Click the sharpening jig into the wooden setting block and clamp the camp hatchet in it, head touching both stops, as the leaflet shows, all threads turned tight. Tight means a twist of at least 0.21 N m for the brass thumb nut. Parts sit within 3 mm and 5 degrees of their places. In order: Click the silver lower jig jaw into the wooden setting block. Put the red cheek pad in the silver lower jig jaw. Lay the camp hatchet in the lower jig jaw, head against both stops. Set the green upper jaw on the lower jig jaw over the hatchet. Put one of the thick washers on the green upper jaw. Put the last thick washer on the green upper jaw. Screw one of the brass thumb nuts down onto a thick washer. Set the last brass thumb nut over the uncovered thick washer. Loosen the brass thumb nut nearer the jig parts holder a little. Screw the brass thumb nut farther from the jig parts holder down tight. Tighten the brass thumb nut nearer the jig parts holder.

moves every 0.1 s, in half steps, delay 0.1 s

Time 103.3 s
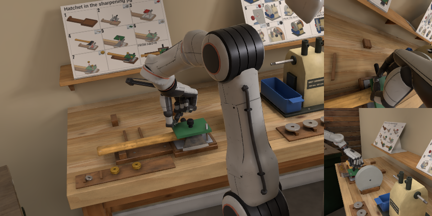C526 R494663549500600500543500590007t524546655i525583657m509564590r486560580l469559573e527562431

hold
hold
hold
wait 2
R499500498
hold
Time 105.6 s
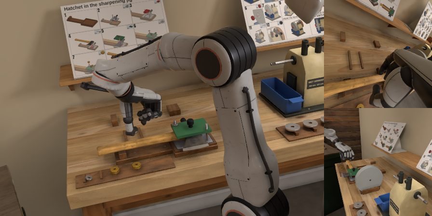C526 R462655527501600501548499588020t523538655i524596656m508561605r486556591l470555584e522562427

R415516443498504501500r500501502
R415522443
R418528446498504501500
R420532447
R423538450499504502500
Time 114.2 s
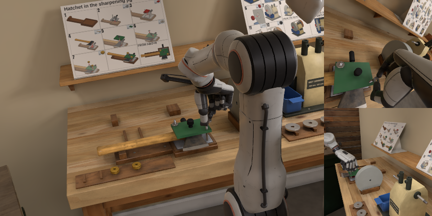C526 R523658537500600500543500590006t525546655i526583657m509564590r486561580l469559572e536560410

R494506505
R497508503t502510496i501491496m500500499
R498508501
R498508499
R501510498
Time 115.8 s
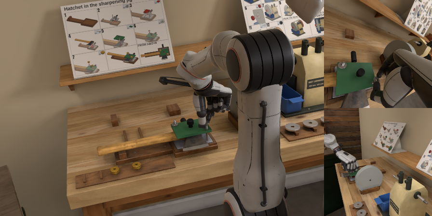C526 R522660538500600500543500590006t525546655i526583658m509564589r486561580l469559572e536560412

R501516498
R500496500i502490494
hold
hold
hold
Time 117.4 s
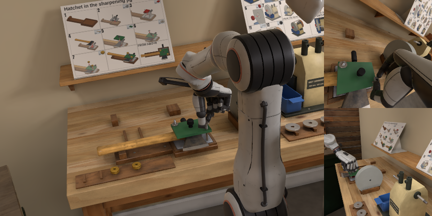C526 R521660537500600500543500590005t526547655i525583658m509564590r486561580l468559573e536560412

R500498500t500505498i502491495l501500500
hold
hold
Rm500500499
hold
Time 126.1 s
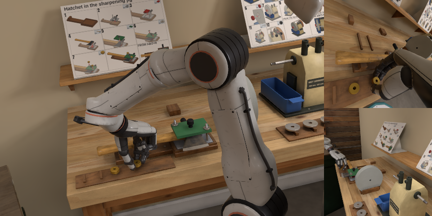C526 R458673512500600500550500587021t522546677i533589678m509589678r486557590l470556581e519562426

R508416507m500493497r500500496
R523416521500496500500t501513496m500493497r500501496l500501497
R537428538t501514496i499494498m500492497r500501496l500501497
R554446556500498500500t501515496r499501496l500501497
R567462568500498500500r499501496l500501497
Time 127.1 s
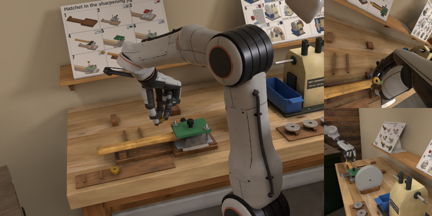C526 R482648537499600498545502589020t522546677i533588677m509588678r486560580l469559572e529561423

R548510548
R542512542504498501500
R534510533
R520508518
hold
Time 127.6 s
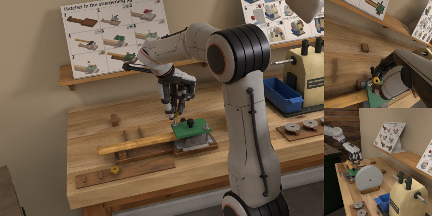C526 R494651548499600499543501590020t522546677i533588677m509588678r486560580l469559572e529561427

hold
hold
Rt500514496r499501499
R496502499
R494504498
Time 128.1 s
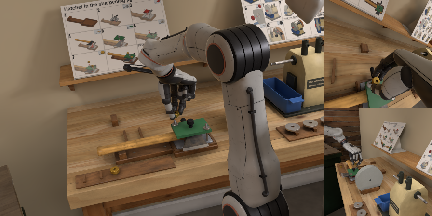C526 R494651549499600500543500590020t521546677i533588677m509588678r486560579l469560572e529561427

R495508496
R497508497
R497508497
R499508498
R501508498
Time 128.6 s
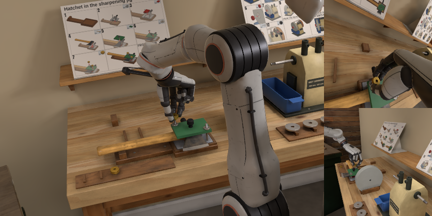C526 R492654548499600500543500590020t521546677i533588677m509588678r485561579l469560572e528561428

R501508498
R501508498
R500508500
R500508500
R501506498
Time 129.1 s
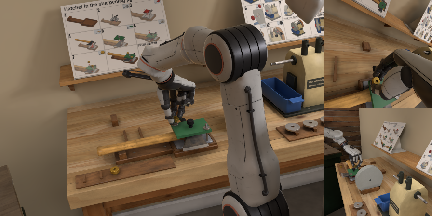C526 R493656548499600500543500590020t521546677i533588677m509588678r485561579l469560572e528562429

R501502498
hold
hold
R501502502501500498500t500507498i499497499m500496498
R504502507t500499500i500499500m500499500
R506502514i500501500m500501500
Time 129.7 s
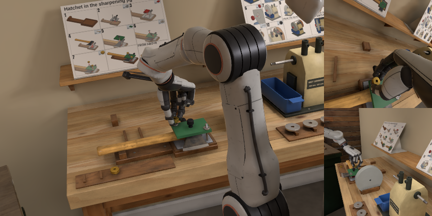C526 R493657549500600500543500590021t521545677i533587677m509588677r485561579l469560572e528562429

R507502519t500500499i500503500m500503500
R496502528t500502499i500504500m500504500
R486502540t501505499i500504500m500504500
R496502549t503502499i500509501m500508501r500498505l501498505
R517500549t502504498l500498504
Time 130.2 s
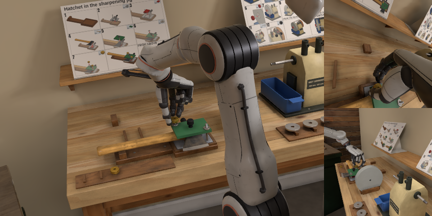C526 R491657556500600500543500590038t521532678i533592677m509592677r485561579l469559572e525563434

R536498532i500504500r500498509l501497508
R547498510t497503498m500501500l500499505
R544496484t494502498r500500503l500500504
R532498464t492498500i500500501r500500503l501500502
R509500450t492494501r500500503l501500502
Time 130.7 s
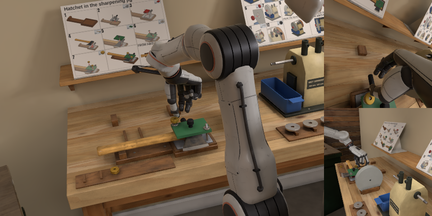C526 R500657560500600500544500590033t525543674i533598677m509598678r486558589l469557581e526563437

R486502450t494490502r500500503l501500502
R464502466t498486504r500500503l500500502
R454502486t502487504r500499502
R457500512t506492502l501499501
R469500533t507498501l501499501
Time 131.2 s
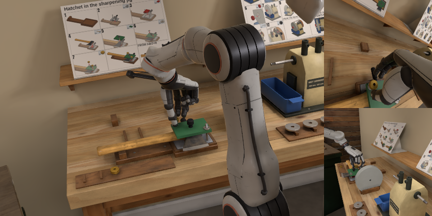C526 R494657552500600501543499590047t516530677i533598678m509598678r486557593l469556584e528562430

R494500542t506502500
R517498543500500500500t504505500
R535498529t501508499
R545498511t498509499
R543498483t494508498
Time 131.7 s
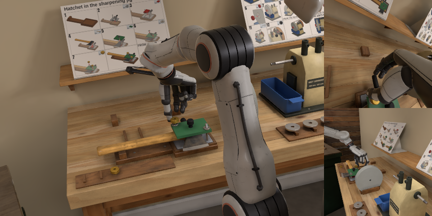C526 R495658561500600500544500590047t530530678i533598678m509598678r486557594l470555585e525564439

R534498462t489505499
R513500450t488497500
R488504448t490490501
R465504464t494486502
R453502484t500485503
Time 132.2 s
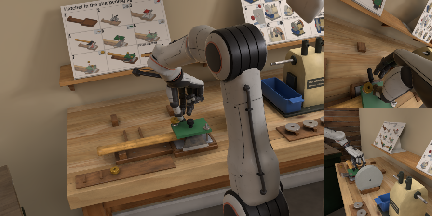C526 R499657553500600501544499590034t514543674i533598678m509598678r486557594l470555585e528562431

R455500510t506490502
R469500533t509496501
R494500542t507501501
R516500544t505505500
R535498529t502508500
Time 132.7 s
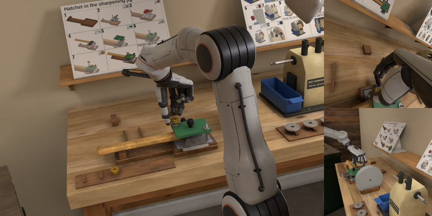C526 R492658558501600500543500590053t522524678i533598678m509598678r486557594l470555585e525564436

R547498512t499512499
R544498484t494510499
R536498463
R513498450t487499499
R486502450t490491501
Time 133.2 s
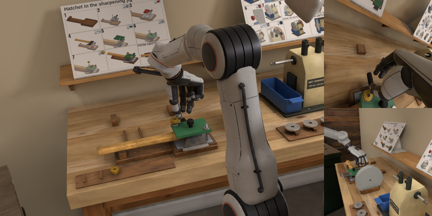C526 R501657558500600500544500590030t524546675i533598678m509598678r486557594l470555585e527563435

R465504464t494487502
R455504484t500485503
R455502510t506489502
R466498530t510495501
R485498535t509501500
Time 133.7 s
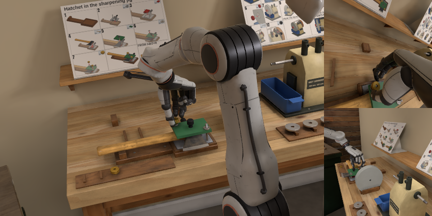C526 R492658553501600500543499590049t515527677i533598678m509598678r486557594l470555585e527562432

R496498528t507505500
R490498505t503506499
R481500480t501506499
R499498456t499504500
R523498444t498502500
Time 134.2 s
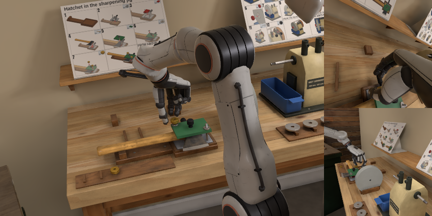C526 R489658555501600500543500590043t524534676i533598678m509598678r486557594l470555585e524564436

R525498459
R511498484
hold
R500500500
R504500499
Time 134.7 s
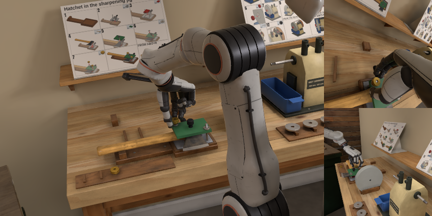C526 R493658549500600501543499590041t522535677i533598678m509598678r486557594l470555585e528562429

R530498505
R550496509498500499500
R526496512
R488498513
R466500515
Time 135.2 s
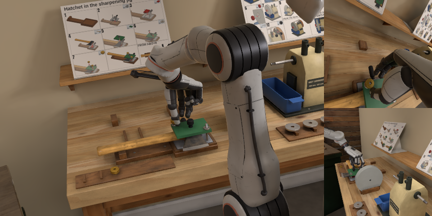C526 R498658551500600499543501590043t519534677i533598678m509598678r486557594l470555585e529562429

R463498520
R472498531t506506500
R489498545t507509500
R512498558t504512499
R533500556t500513498
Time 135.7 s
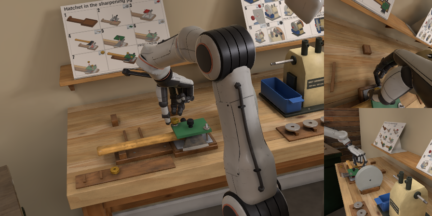C526 R492658559501600499543501590047t525529678i533598678m509598678r486557594l470555585e524564437

R557500519t498507499
R566496474t498499500
R534494448t498496501
R488496442t498496500
R463500456
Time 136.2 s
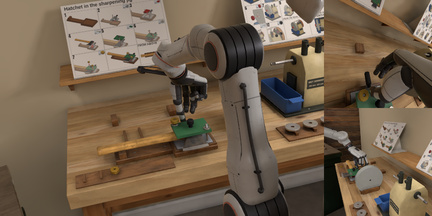C526 R503658557500600500543500590039t522537677i533598678m509598678r486557594l470555585e528563434

R457500470
R455500491t504494501
R455500510t509496502
R467500532t511501501
R486500546t509506500
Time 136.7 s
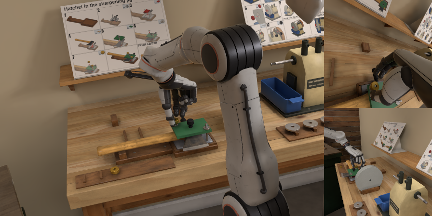C526 R493658553501600500543500590049t519527678i533598678m509598678r486557594l470555585e527562432

R510500557t505509499
R533498556t501510499
R557498519t499507499
R566498476t496501500
R532496449
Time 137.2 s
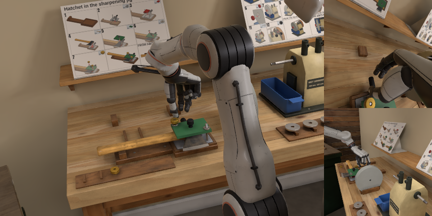C526 R501658563501600499543501590039t526537677i533598678m509598678r486557594l470555585e525565440

R487496444t497498500
R464500454
R457502468
R455502491t504494501
R455498512t507496501
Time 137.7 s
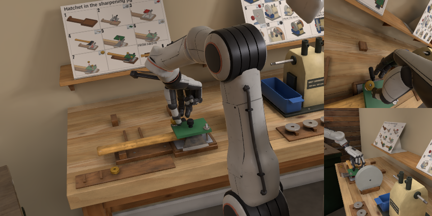C526 R498658552501600500543500590042t515534676i533598678m509598678r486557594l470555585e528562431

R469498533t509501500
R488500548t508505500
R510500557t505509499
R531500557t501511499
R557498519t498507499
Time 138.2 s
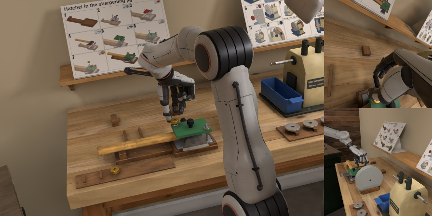C526 R494658562501600499543501590043t526533677i533598678m509598678r486557594l470555585e524564439

R568498476t496501500
R532496449
R487498444t497498500
R461498455
R457500470
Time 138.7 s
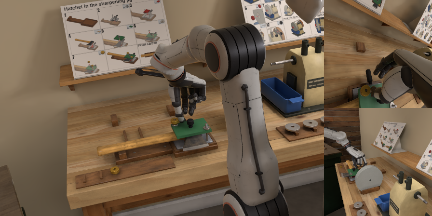C526 R501658555500600500543500590038t519539676i533598678m509598678r486557594l470555585e528562432

R454500493t505495501
R455500512t509496501
R467500532t511501501
R486498546t510506500
R510498557t506510499
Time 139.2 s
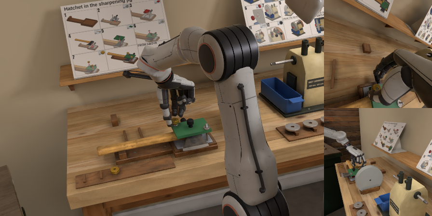C526 R492658556501600499543500590051t523526678i533598678m509598678r486557594l470555585e525563434

R533500558t501511499
R556500521t498506499
R566498476t496501500
R532494449t495498500
R487496444
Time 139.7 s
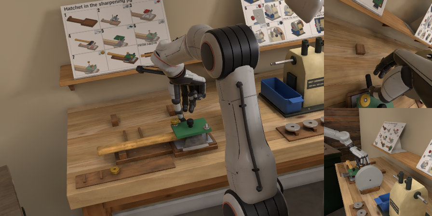C526 R504658560500600499543501590039t524537677i533598678m509598678r486557594l470555585e527564438

R461500455
R457502470
R454500493t505495501
R455498512t509495501
R467500532t511500501
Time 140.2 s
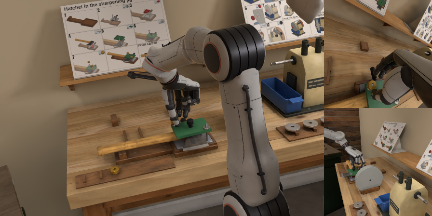C526 R495658552501600500543500590046t514530677i533598678m509598678r486557594l470555585e528562431

R481500542t511506500
R479500521t506510499
R476498491t502510499
R496498459t498504500
R522498446t496500500
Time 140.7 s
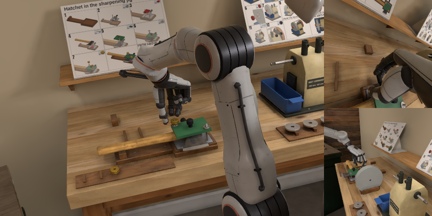C526 R489658555501600499543500590040t526536677i533598678m509598678r486557594l470555585e524564437

R524498461t495498500
hold
hold
R500500500
R501496498t500503500i500497500m500497500
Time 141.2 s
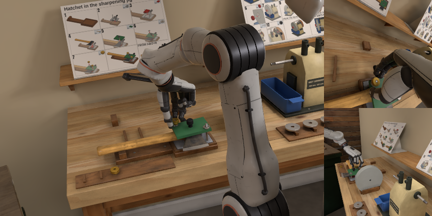C526 R493658549501600500543500590042t521535677i533598678m509598678r486557594l470555585e527562430

R501474498t500505499i500497499m500497499l500500499
R495454496500502500500t500502500m500498500l501500500
R475450480
R449462460500502500500
R432480442500502500500
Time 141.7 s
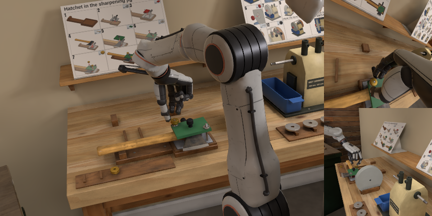C526 R489650546500600500544500590036t521537677i533595677m509595678r486557594l470555584e528561428

R421500435498504499500
R418508432
R416508431498502501500
R418514432498502501500
R420522432
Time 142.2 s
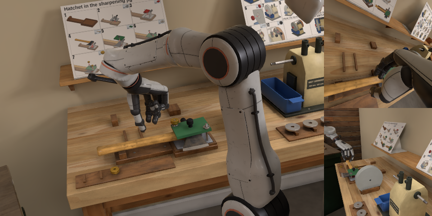C526 R468650529500600500547500588036t521537677i533595677m509595678r486557594l470555584e526561424

R422534433498502501500
R427542438
R432552442498502501500
R438556448
R454548459498502501500
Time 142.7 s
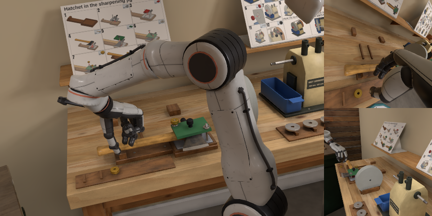C526 R448660512501600500549500587036t521537677i533595677m509595678r486557594l470555584e518563426

R469536472
R485518487
hold
hold
R502500499
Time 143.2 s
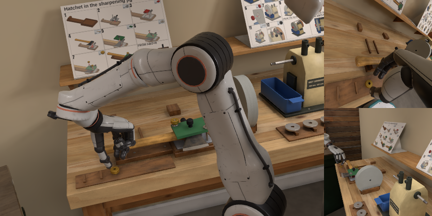C526 R442667507500600499550500587036t521537677i533595677m509595678r486557594l470555584e512564428

R501502498
R496514501
R493526502
R493534502
R495532503
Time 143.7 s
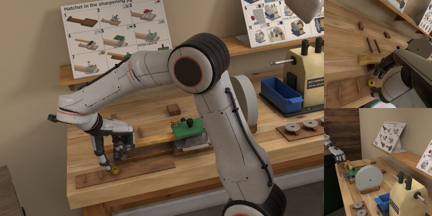C526 R441671507500600499550501587036t521537677i533595677m509595678r486557594l470555584e511565429

R498526501
R501520498t500503500i500499501m500497500
R502512499t500505500i500497501m500494500
R502506501t500505500i500496500
Rt500505500i500494500m500494500
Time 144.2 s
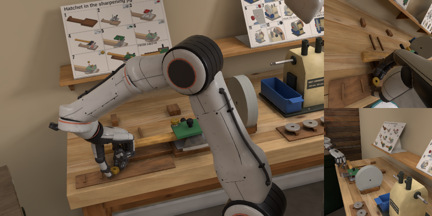C526 R440677508500600499550501587030t521541677i533593678m509591678r486557594l470555584e508566431

Rt500505500i500494500m500494500
Rt500505500i500495500m500494500
Rt500500499i500494499m500499499
Rt500505498i500497499m500497498
Rt501512497i500496499m500495498r500501497l500501497
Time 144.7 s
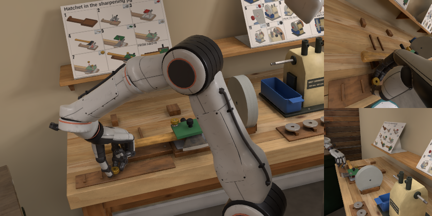C526 R440677508500600499550501587023t521542677i534586678m509587678r486557594l470555584e508566431

R501494498t501514497i499497499m500494498r500500496l501500496
R501474498i499496499r500500496l501500496
R502450501t501511497i499495498r500500496l501501496
R504428501r500500496l501501496
R510418503500498500500t501512497i499494498m500493497r500501496l500501497
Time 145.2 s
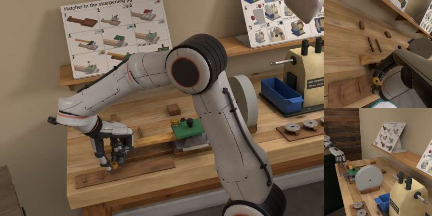C526 R440670508500600499550501587021t522545677i534587678m509587679r486557588l470556579e510565429

R528420511t501513497r500501496l500501497
R553430518500498500500t501515496i499493498m499492497r500501496l500501497
R577452527500496500500t501516496r500501496l500501497
R593472532l500501497
R600482534r499502498
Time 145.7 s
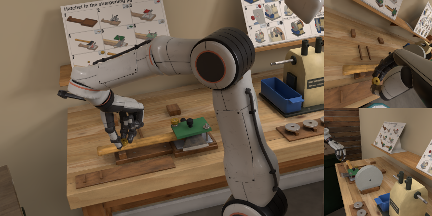C526 R453653513499600499547501588020t522545677i534586678m508586678r486558582l470558574e522562424

R600484534
R600486534502498499500
R600488534r500502499l500501500
R600486536501498498500
R600488536
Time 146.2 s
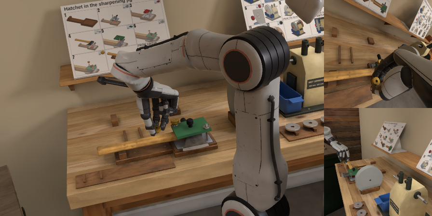C526 R481649522499600499546501589020t522545677i534586678m508586678r486560580l469559572e535560415

R598490534
R597494533502500499500
R587500530502498499500
R576504527
R568510524
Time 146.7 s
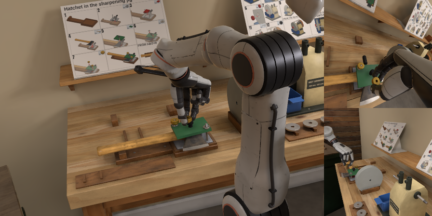C526 R506648531498600499544502590020t522545677i534586678m508586678r486561580l469560572e538560409

R564512523
R555512519
R542512515502498499500
R524508509
hold
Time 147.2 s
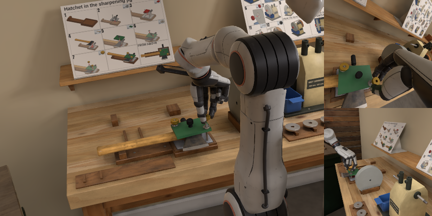C526 R521651537499600499543501590020t522545677i534586678m508586678r486561580l469560572e537560408

hold
hold
R499498498501502498500
hold
R498502501
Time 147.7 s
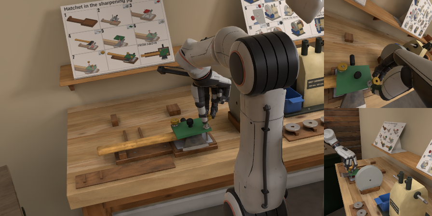C526 R521651537500600500544500590020t522545677i534586678m508586678r486561580l469560572e537560408

R495506503
R494508500
R494506498
R496508499
R498508499
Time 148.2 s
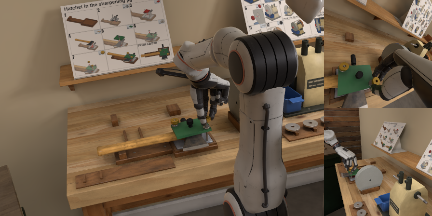C526 R520653537500600500544500590020t522545677i534586678m508586678r486561580l469560572e537560410

R500508500
R500508500
R500508500i498492498
R499508498
R499508498
